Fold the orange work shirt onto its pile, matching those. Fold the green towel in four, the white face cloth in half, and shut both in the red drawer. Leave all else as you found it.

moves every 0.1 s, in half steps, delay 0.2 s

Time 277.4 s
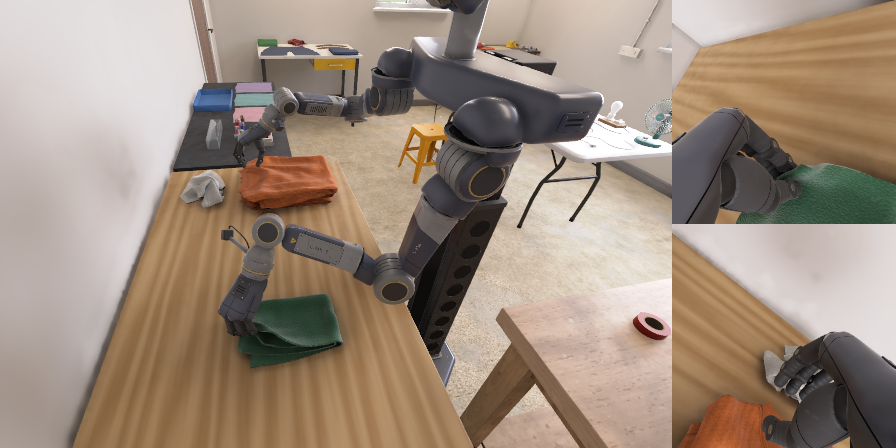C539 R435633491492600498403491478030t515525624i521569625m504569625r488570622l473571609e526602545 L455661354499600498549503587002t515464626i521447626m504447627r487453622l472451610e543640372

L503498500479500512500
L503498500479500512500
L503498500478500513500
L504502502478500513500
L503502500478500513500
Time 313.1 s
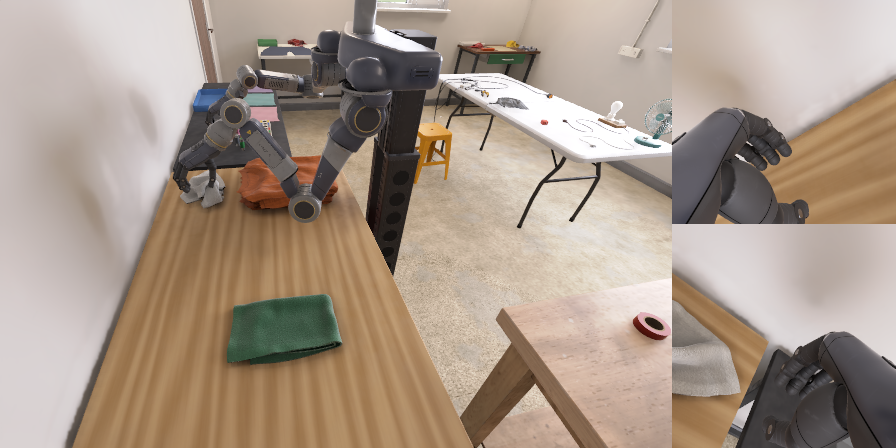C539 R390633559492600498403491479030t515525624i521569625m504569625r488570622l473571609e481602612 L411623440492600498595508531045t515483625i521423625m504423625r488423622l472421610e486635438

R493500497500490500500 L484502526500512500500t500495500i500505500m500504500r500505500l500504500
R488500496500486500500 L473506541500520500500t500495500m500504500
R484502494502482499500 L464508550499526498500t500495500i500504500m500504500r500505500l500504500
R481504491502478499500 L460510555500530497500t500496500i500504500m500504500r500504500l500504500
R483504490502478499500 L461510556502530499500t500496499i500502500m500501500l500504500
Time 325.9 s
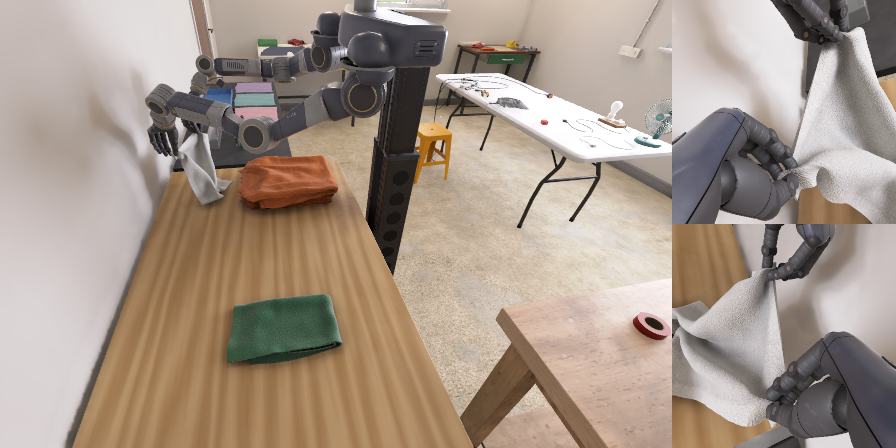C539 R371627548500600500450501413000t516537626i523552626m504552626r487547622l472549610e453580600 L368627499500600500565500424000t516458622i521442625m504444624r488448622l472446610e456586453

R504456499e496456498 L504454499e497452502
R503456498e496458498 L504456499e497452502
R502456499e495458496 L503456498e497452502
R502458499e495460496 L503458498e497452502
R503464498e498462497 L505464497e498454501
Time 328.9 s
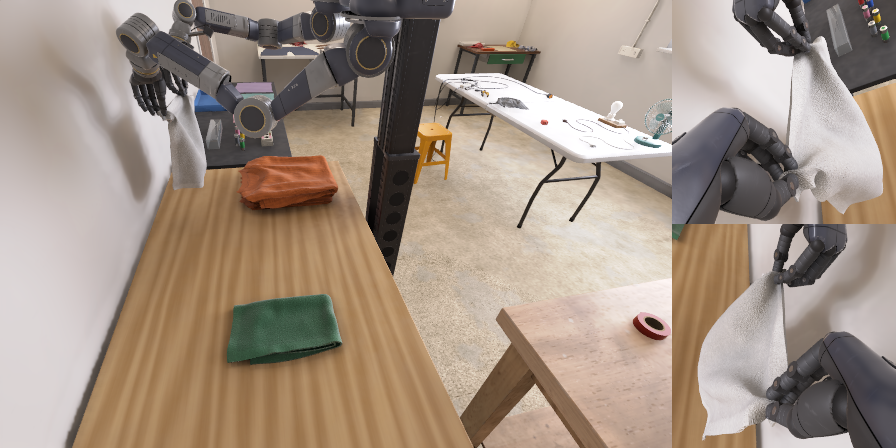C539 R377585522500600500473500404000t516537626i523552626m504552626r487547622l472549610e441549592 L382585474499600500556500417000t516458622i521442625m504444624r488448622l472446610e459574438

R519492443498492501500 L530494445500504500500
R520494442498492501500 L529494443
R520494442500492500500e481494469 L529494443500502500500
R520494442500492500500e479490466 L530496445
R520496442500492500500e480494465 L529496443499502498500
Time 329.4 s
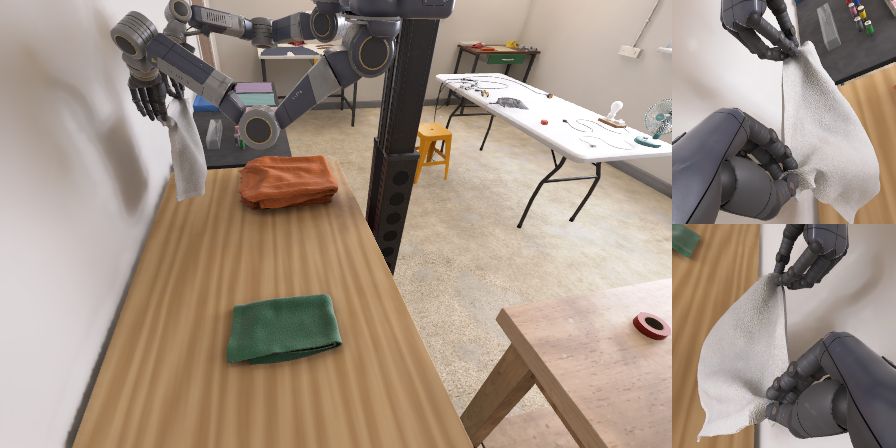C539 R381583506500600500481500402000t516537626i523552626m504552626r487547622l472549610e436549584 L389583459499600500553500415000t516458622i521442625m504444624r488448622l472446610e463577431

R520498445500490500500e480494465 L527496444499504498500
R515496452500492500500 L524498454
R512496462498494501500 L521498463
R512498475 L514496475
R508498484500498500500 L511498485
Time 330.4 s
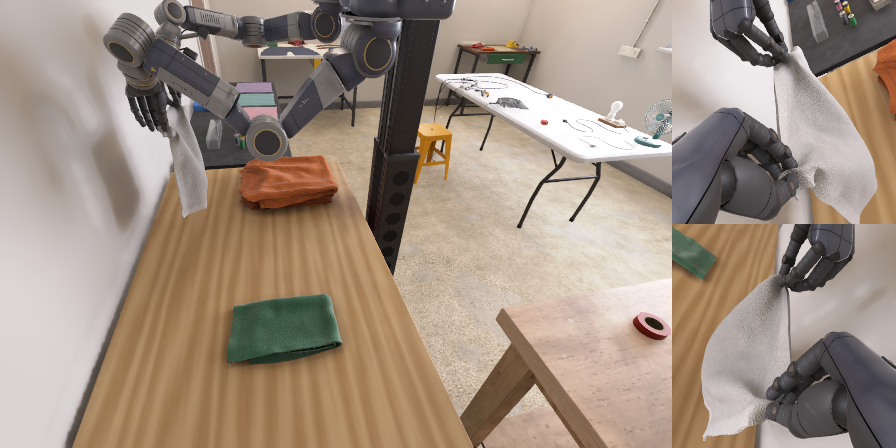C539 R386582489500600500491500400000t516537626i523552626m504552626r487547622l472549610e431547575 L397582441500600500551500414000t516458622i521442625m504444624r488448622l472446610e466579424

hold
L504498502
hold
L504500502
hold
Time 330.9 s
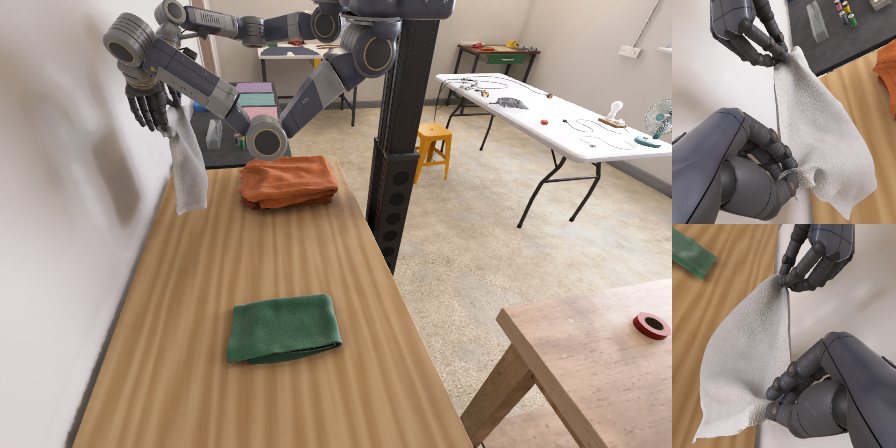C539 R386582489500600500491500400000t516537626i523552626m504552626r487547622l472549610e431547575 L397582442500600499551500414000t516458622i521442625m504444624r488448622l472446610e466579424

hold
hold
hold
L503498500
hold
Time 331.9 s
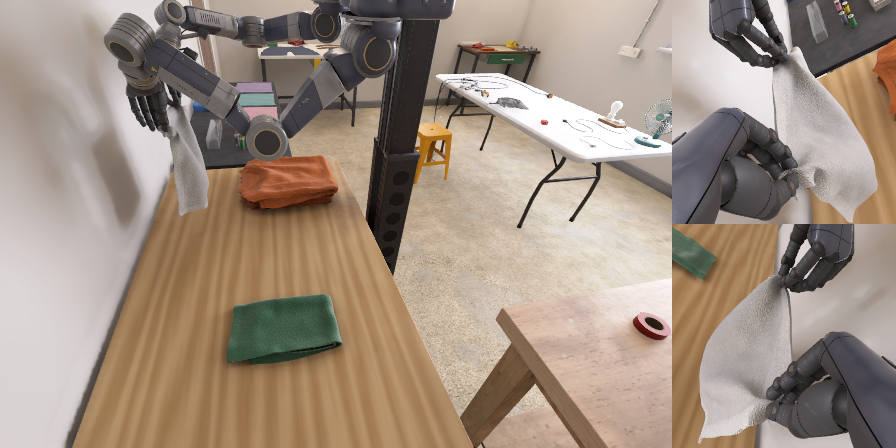C539 R386582489500600500491500400000t516537626i523552626m504552626r487547622l472549610e431547575 L397582442500600499551499414000t516458622i521442625m504444624r488448622l472446610e466579424

hold
hold
hold
hold
hold
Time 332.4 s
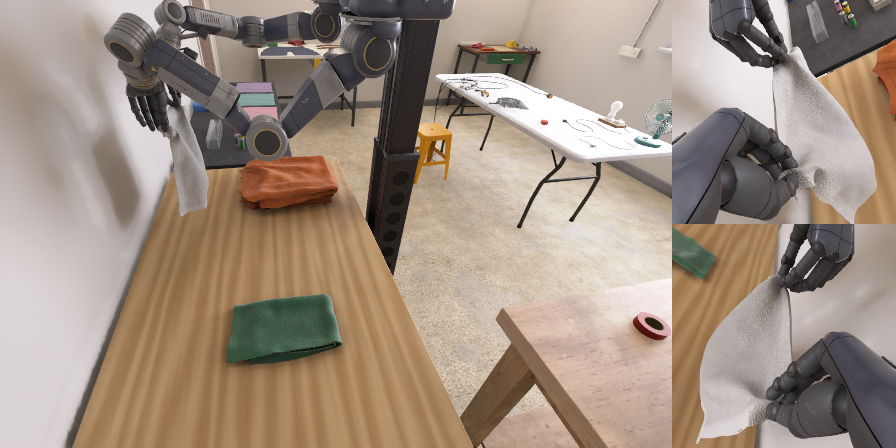C539 R386582489500600500491500400000t516537626i523552626m504552626r487547622l472549610e431547575 L397582442500600499551499414000t516458622i521442625m504444624r488448622l472446610e466579424

hold
hold
hold
hold
hold
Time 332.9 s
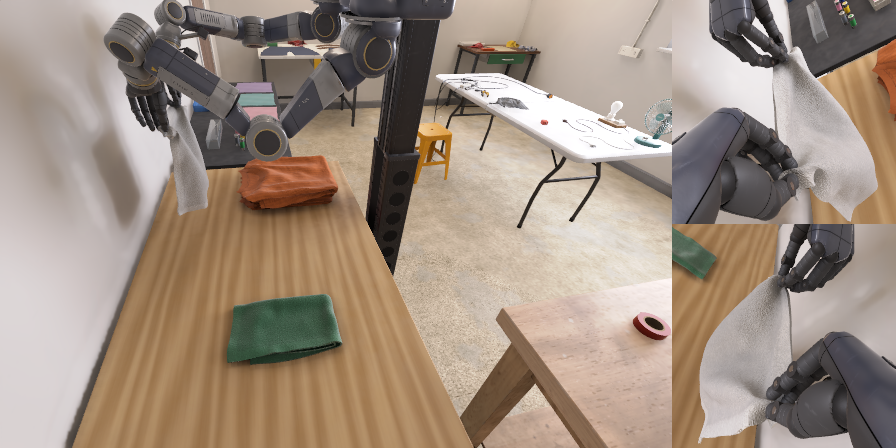C539 R386582489500600500491500400000t516537626i523552626m504552626r487547622l472549610e431547575 L397582442500600499551499414000t516458622i521442625m504444624r488448622l472446610e466579424

hold
hold
hold
hold
hold
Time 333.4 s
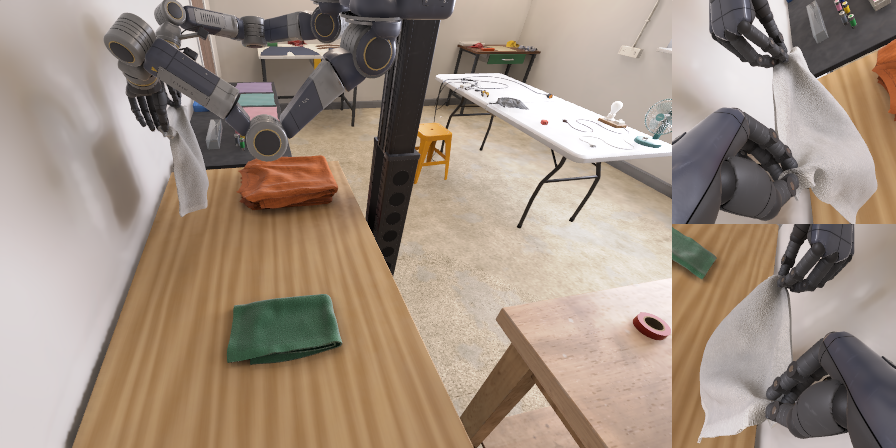C539 R386582489500600500491500400000t516537626i523552626m504552626r487547622l472549610e431547575 L397582442500600499551499414000t516458622i521442625m504444624r488448622l472446610e466579424

hold
hold
hold
hold
hold
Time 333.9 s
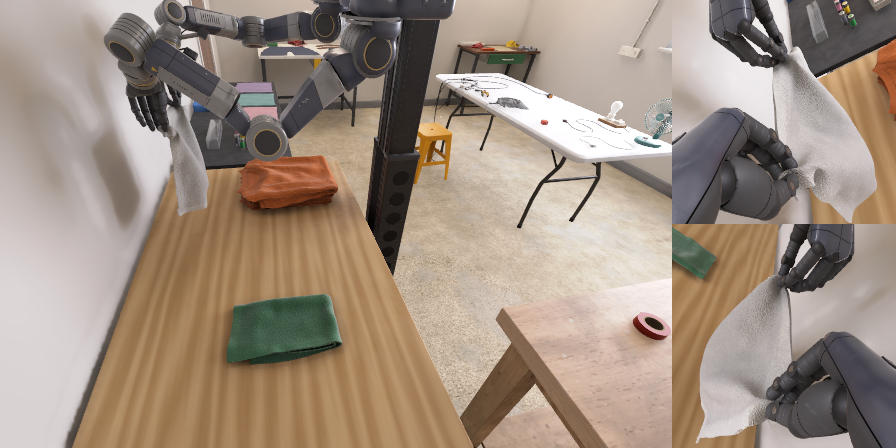C539 R386582489500600500491500400000t516537626i523552626m504552626r487547622l472549610e431547575 L397582442500600499551499414000t516458622i521442625m504444624r488448622l472446610e466579424

B497502500
B491506500
R506498501 B482513500
B473520500
B464526500
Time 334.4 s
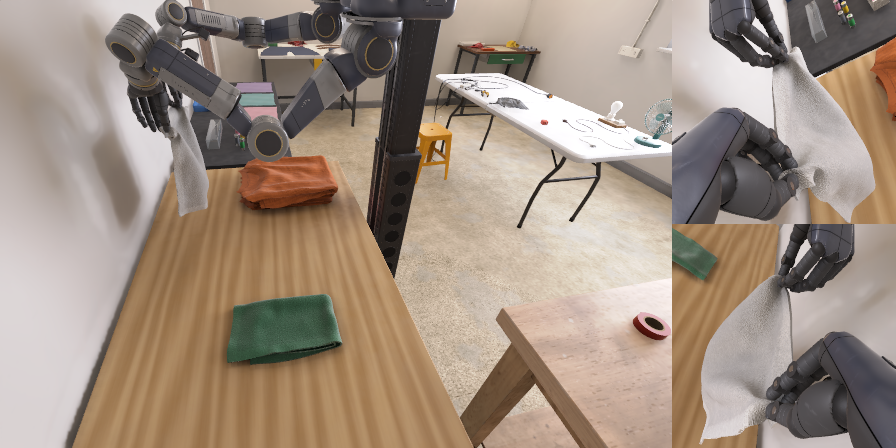C539 R389583488501600499491500400000t516537626i523552626m504552626r487547622l472549610e436547574 L400583441501600499551499414000t516458622i521442625m504444624r488448622l472446610e470579422

B458530501
B453533501
R502498499 B449536501
B447538500
B447538500
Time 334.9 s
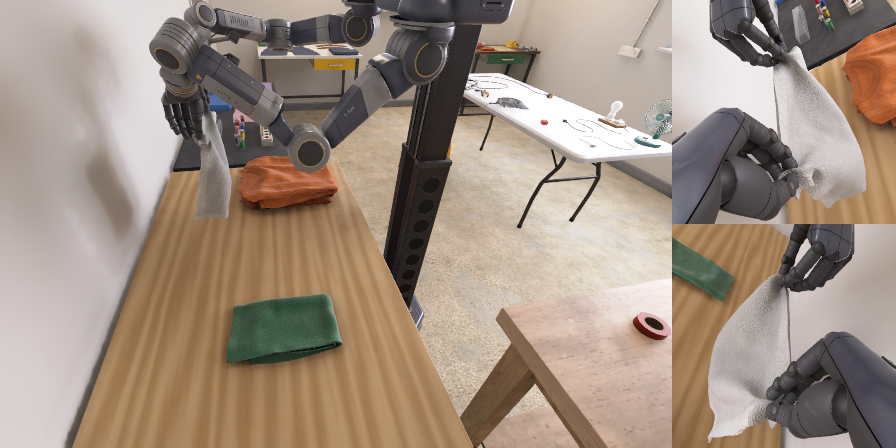C539 R417582476500600500491500400000t516537626i523552626m504552626r487547622l472549610e462547562 L429582429500600500551500414000t516458622i521442625m504444624r488448622l472446610e497579411

B447538501
B449536501
B454533500
B460529500
B466524501
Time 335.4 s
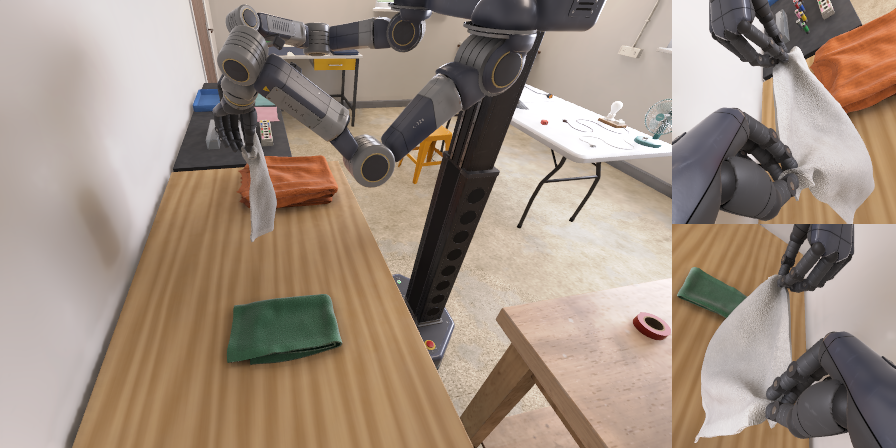C539 R449582462500600500491500400000t516537626i523552626m504552626r487547622l472549610e494547549 L461582415500600500551500414000t516458622i521442625m504444624r488448622l472446610e529579397

B474518501
B483512500
B492506500
hold
hold
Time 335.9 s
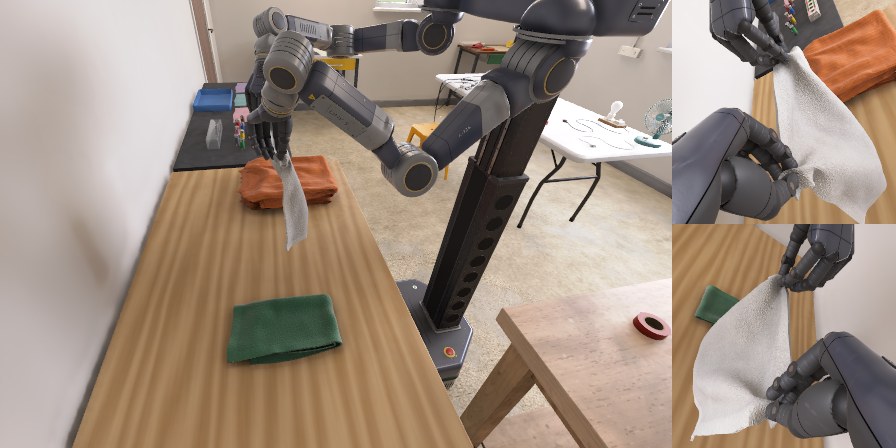C539 R463582456500600500491500400000t516537626i523552626m504552626r487547622l472549610e507547543 L475582408500600500551500414000t516458622i521442625m504444624r488448622l472446610e543579392

hold
hold
hold
hold
hold
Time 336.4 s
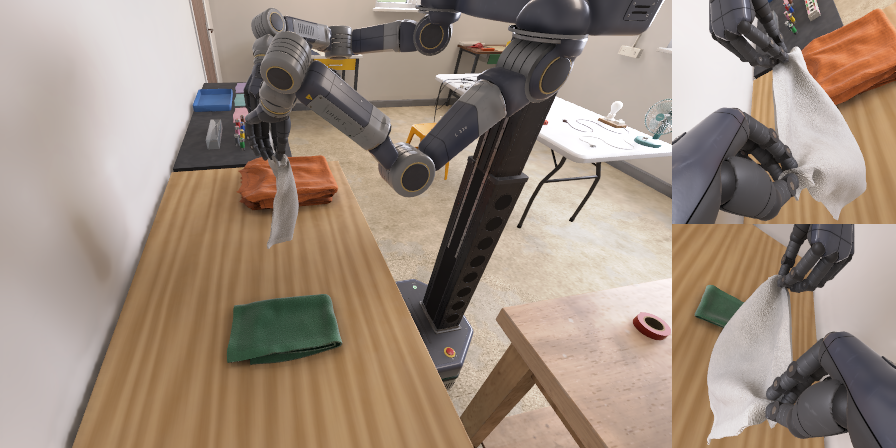C539 R463582456500600500491500400000t516537626i523552626m504552626r487547622l472549610e508547543 L474582409500600499551499414000t516458622i521442625m504444624r488448622l472446610e543579391

hold
hold
hold
hold
hold
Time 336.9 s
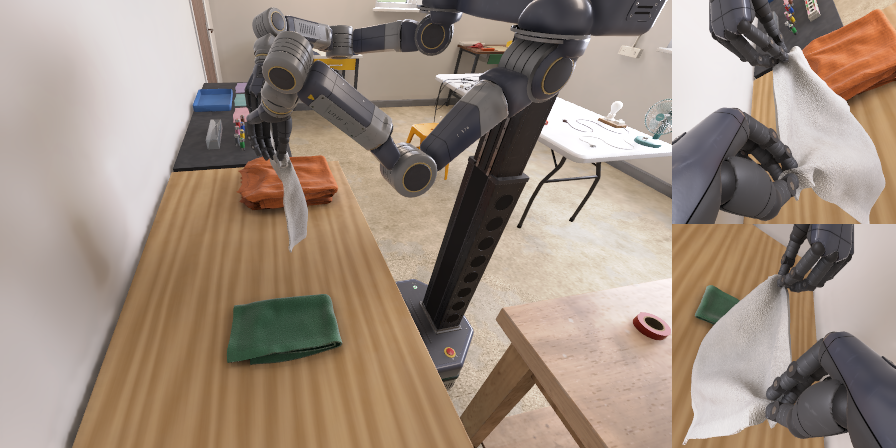C539 R463582456500600500491500400000t516537626i523552626m504552626r487547622l472549610e508547543 L474582409500600499551499414000t516458622i521442625m504444624r488448622l472446610e543579391

R500506503 L498506501
R491516504 L490516502
R483530507 L481530504
R479540508 L475540506
R482546505 L477546506
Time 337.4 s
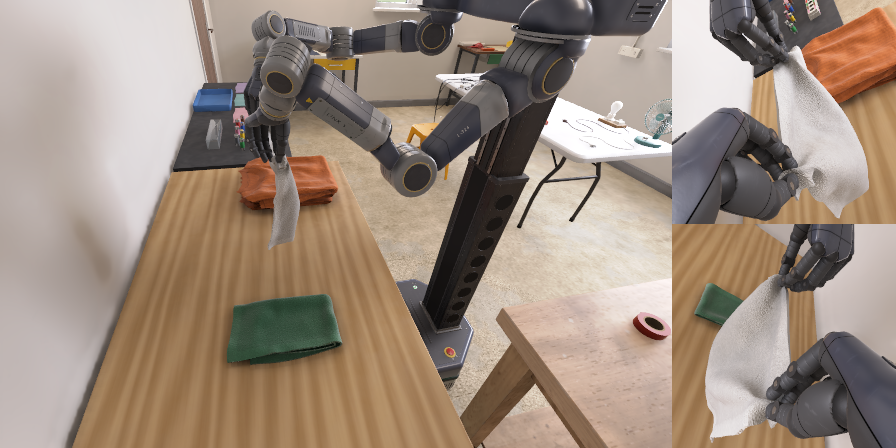C539 R460586457500600500491500400000t516537626i523552626m504552626r487547622l472549610e508549542 L472586409500600500551500414000t516458622i521442625m504444624r488448622l472446610e543579392

R488548504501500502500 L485548503
R494550502e503518493 L493550500501502502500
R498550501 L497550500
R500550500 L500550500
R504552499 L503552500
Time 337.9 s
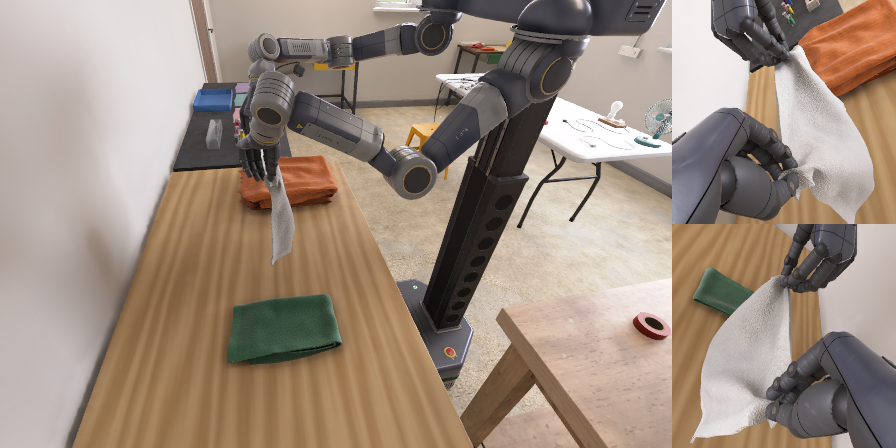C539 R456600458500600500491500400000t516537626i523552626m504552626r487547622l472549610e509555540 L467600410500600500551500414000t516458622i521442625m504444624r488448622l472446610e545582393

R513550501 L513550501
R521546505 L524546503
R530542508 L532540507
R537538508e518522519 L537538508
R540536508e518520519 L539538510
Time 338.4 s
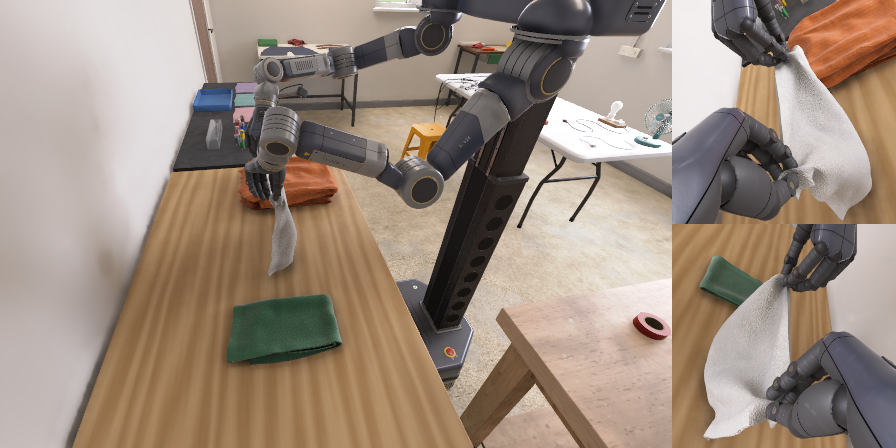C539 R459612459500600500491500400000t516537626i523552626m504552626r487547622l472549610e511562540 L470612411500600500551500414000t516458622i521442625m504444624r488448622l472446610e550588394

R537536508e520522518 L539538510
R539536507e522524517 L539536507
R541534510e523524518 L542534507
R543534509e525522519 L543532509
R544532511e524522517 L544532511
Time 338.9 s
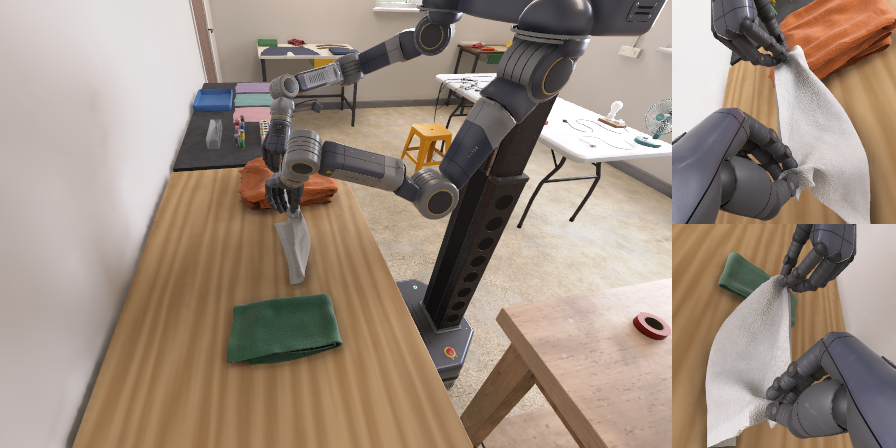C539 R469622461500600500491500400000t516537626i523552626m504552626r487547622l472549610e517568546 L480622413500600500551500414000t516458622i521442625m504444624r488448622l472446610e561597397

R544530511e525520519 L544530511
R544530511 L546530509
R545530508 L545530508
R546530509 L543530509
R546530509 L543530509
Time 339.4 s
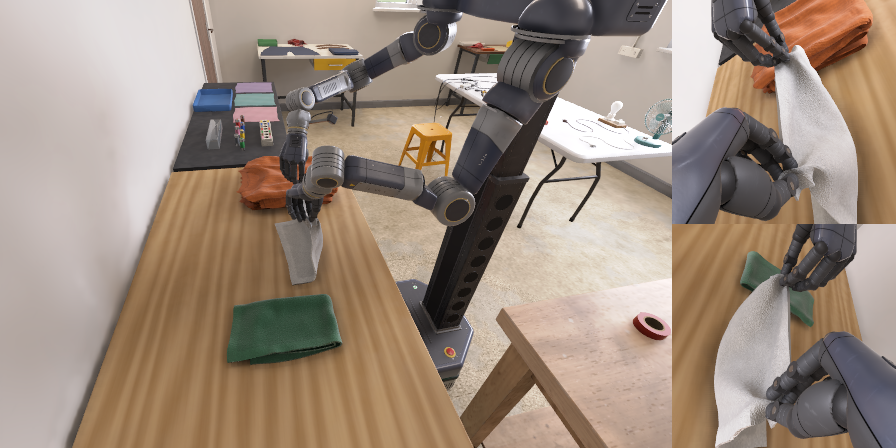C539 R482632464500600500491500400000t516537626i523552626m504552626r487547622l472549610e526575553 L493632416500600500551500414000t516458622i521442625m504444624r488448622l472446610e575605401

R544530511 L546530509
R544530511e528514515 L546530509
R546528509 L546530509
R546528509 L546528509
R546528509 L546528509
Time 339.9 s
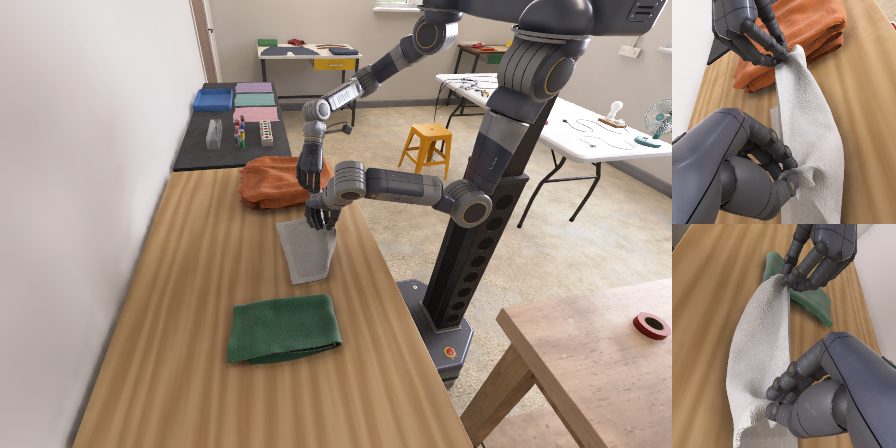C539 R494641466500600500491500400000t516537626i523552626m504552626r487547622l472549610e535581557 L505641418500600500551500414000t516458622i521442625m504444624r488448622l472446610e588608406

R546528509 L546528509
R547528511 L546528509
R547526511 L547526511
R547526511 L547526511
R546526509e528504512 L546526509
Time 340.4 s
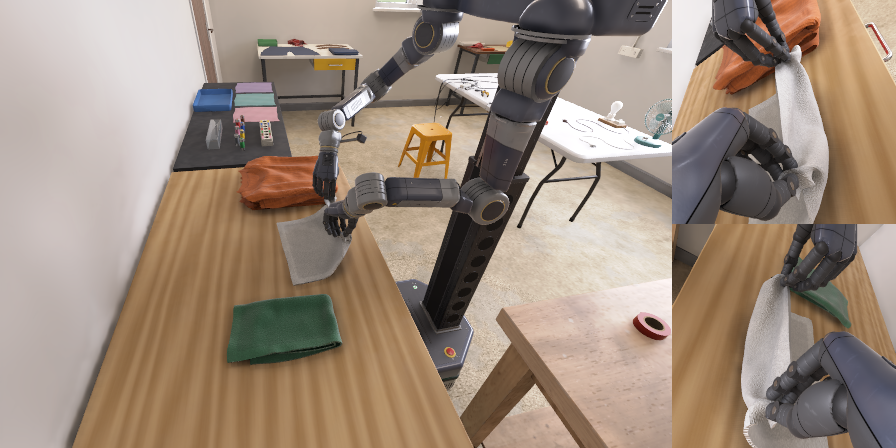C539 R506649469500600500491500400000t516537626i523552626m504552626r487547622l472549610e545585561 L517648421500600500551500414000t516458622i521442625m504444624r488448622l472446610e601610412

R546524509e526502513 L547526508
R549524510 L549524510
R549524510 L549524510
R549522510 L549524510
R547522511 L547522511
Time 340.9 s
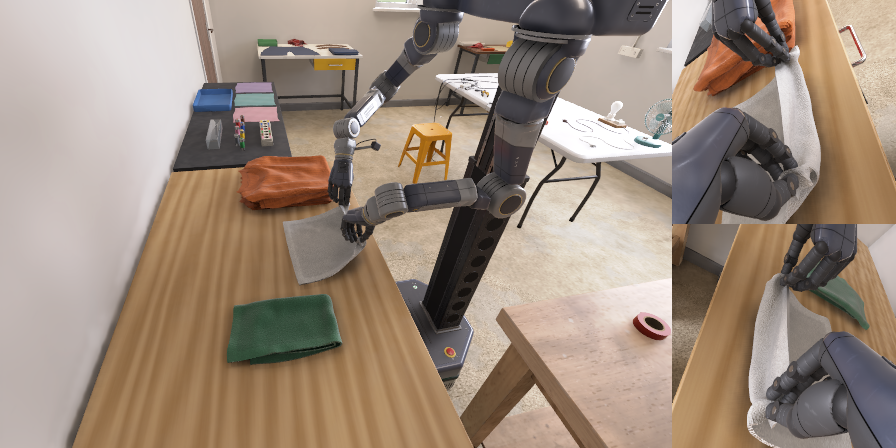C539 R517655472500600500491500400000t516537626i523552626m504552626r487547622l472549610e552586564 L528655424500600500551500414000t516458622i521442625m504444624r488448622l472446610e611609417

R540518508 L540518508
R533514506 L532514507
R523510506 L523510506
R515506504 L517506503
R508502501
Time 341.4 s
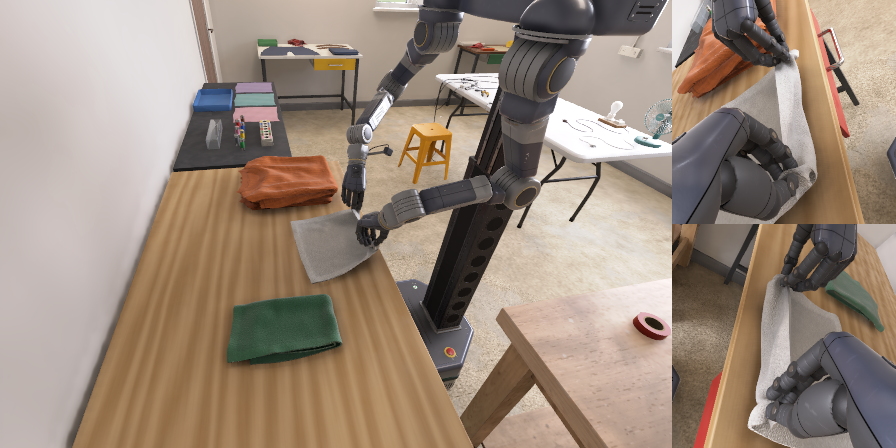C539 R528660474500600500491500400000t516537626i523552626m504552626r487547622l472549610e559586566 L539660426500600500551500414000t516458622i521442625m504444624r488448622l472446610e621606422

hold
hold
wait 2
R498492497 L499492498
R491484494500498500500 L492486496
R480478492500496500500 L483478493500502500500
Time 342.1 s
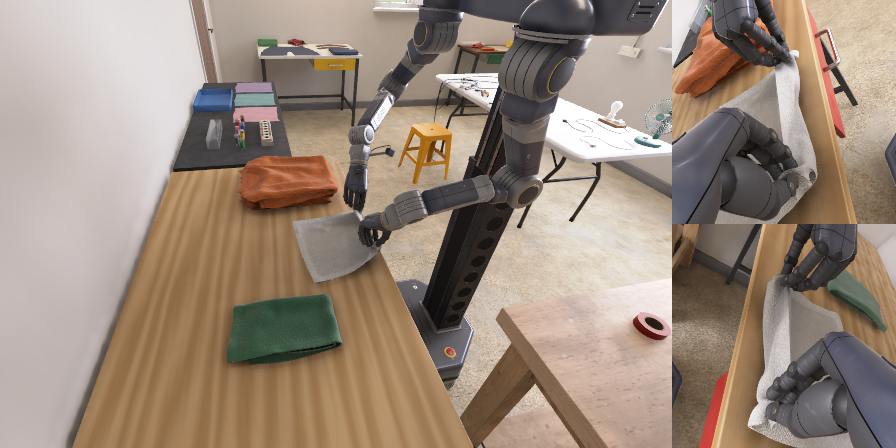C539 R529661474500600500491500400000t516537626i523552626m504552626r487547622l472549610e560586567 L540661426500600500551500414000t516458622i521442625m504444624r488448622l472446610e623605423

R469476490500496500500 L473476490
R464478486500496500500 L468478489500502500500
R461482486500494500500 L465482488500504500500
R461486486500494500500 L465486488
R461490486498494501500 L465490488500502500500
